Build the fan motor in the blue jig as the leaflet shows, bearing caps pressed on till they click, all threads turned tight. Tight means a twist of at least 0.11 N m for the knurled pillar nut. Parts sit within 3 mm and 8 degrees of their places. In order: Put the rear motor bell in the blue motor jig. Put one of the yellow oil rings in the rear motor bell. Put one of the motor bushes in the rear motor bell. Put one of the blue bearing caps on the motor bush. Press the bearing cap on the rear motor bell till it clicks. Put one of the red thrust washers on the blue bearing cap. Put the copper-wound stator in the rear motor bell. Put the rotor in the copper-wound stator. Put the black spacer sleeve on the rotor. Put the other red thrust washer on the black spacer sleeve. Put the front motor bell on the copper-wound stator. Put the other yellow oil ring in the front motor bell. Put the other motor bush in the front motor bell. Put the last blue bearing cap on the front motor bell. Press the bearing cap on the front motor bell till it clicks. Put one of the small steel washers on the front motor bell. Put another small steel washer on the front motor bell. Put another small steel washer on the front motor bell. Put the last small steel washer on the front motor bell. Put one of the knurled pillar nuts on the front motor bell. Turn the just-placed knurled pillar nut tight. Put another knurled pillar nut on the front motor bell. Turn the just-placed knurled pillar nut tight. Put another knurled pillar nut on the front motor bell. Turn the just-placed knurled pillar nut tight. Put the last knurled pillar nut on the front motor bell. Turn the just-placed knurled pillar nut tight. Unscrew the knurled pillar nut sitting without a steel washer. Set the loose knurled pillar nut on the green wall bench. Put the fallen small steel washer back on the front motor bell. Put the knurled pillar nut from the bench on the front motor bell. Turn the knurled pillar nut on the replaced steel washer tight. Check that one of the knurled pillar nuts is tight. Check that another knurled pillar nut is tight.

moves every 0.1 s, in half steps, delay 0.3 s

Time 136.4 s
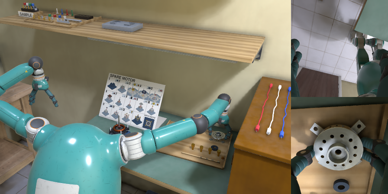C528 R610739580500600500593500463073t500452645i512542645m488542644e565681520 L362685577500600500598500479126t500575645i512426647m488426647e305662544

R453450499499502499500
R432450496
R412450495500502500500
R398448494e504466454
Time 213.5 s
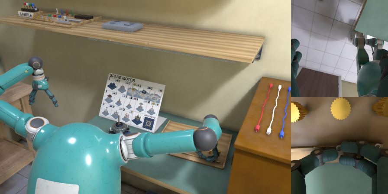C528 R582741530501600500593499462002t500490630i512510632m488506630e561660462 L362685577500600500598500479126t500575645i512426647m488426647e305662543

R433452551500522500500
R420450560500526500500
R411450560500528500500
R407452558500528500500
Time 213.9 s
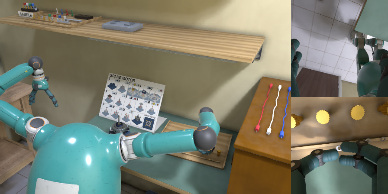C528 R571730538501600500587499452002t500490630i512510632m488506630e562660465 L362685577500600500598500479126t500575645i512426647m488426647e305662543

R405454555501530501500
R402456552501530501500
R399458546500530500500
R397460543500530500500
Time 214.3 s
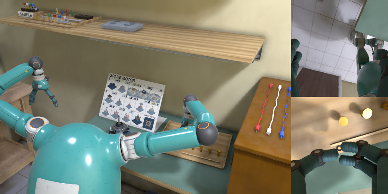C528 R551720550501600500575499434002t500490630i512510632m488506630e566663478 L362685577500600500598500479126t500575645i512426647m488426647e305662543

R397462540500530503500e499514602
R393462539500530503500e489504606
R390464533500530500500
R388466530500532500500
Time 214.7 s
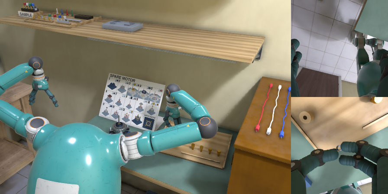C528 R529711560501600499559499419002t500490630i512510632m488506630e568667499 L362685577500600500598500479126t500575645i512426647m488426647e305662543

R389470526501532501500i500496498
R387472520501532501500
R386474516501532501500e439474591
R385478511500530500500e434468582
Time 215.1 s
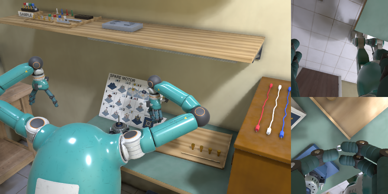C528 R506704566501600499540499408002t500490630i512510632m488506630e561666523 L362685577500600500598500479126t500575645i512426647m488426647e305662544

R383482507499530501500
R381488504501532501500
R382500500501532501500
R386512494501532501500
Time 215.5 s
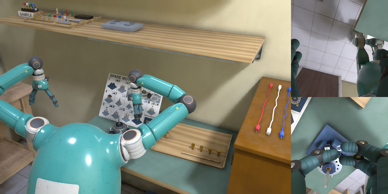C528 R480699569501600499518499402002t500490630i512510632m488506630e546660542 L362685577500600500598500479126t500575645i512426647m488426647e305661543

R406534493501526501500
R430552493501520501500
R462558496
R486554499
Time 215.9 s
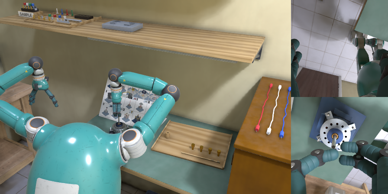C528 R457701568501600499496499400002t500490630i512510632m488506630e528656555 L362685577500600500598500479126t500575645i512426647m488426647e305661543

R497548500e504516504
R500540500e507512502
R503522500500502500500e504510502
hold
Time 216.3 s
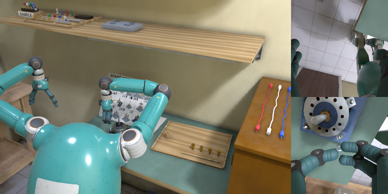C528 R451712567500600499491499400002t500490630i512510632m488506630e525660558 L362685577500600500598500479126t500575645i512426647m488426647e305661543

R500500500
hold
Rt500501499i500495497
R499504501
